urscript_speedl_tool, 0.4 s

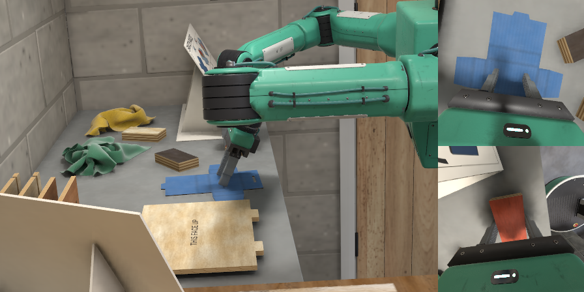R 20 565 1820, 0 100 0, 99 0 -16, 57. L -23 566 1574, -42 91 -3, -6 0 100, 54. Base. Camera 582, -2 30 95, 100 6 0

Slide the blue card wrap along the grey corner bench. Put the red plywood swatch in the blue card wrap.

speedl(in_tool([-0.023, -0.003, -0.076, -0.01, 0.01, -0.06]), a=5) # right
rq_move(146) # right
speedl(in_tool([0.015, -0.013, -0.076, -0.01, 0.06, 0.00]), a=5) # left
rq_move(127) # left
set_base([0.000, 0.000, 0.000])
